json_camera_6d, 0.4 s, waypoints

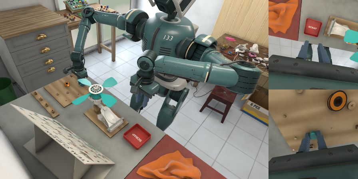R -359 -40 1190, -7 75 66, -74 -48 46, 21. L 31 53 754, -8 74 67, -73 -50 46, 29. Base. Camera 1615, 7 -74 -67
{"right": {"position": [-0.359, -0.040, 1.190], "rotation": [-0.667, 0.458, -0.588, -0.742, -0.484, 0.464], "gripper": 0.021}, "left": {"position": [0.031, 0.053, 0.754], "rotation": [-0.675, 0.456, -0.580, -0.734, -0.496, 0.464], "gripper": 0.029}, "base": [0.000, 0.000, 0.000]}

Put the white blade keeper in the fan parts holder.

{"right": {"position": [-0.359, -0.041, 1.189], "rotation": [-0.668, 0.458, -0.587, -0.741, -0.485, 0.464], "gripper": 0.034}, "left": {"position": [0.032, 0.054, 0.754], "rotation": [-0.680, 0.452, -0.577, -0.729, -0.495, 0.472], "gripper": 0.029}, "base": [0.000, 0.000, 0.000]}
